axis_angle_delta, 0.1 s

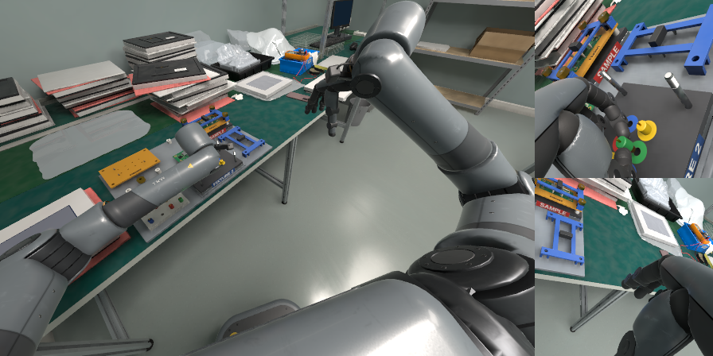R 505 -291 264, 0 0 -100, 100 0 0, 96, tips 17 -13 122, 29 106 123, 6 107 125, -18 107 121. L 652 29 49, 3 1 -100, -100 6 -3, 1, tips 17 -32 107, 25 -56 109, 6 -45 64, -13 -42 57. Base. Camera 125 -23 526, 63 -19 -75, -29 -96 0

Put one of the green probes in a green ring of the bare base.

right position: 0.0 0.0 0.0
left position: 0.1 0.0 -0.2; gripper: 0.0; thumb: 0.1 -0.6 -0.2; index: 0.0 0.5 -0.3; middle: 0.0 0.0 0.0; ring: 0.0 0.1 0.1
base: 0.0 0.0 0.0
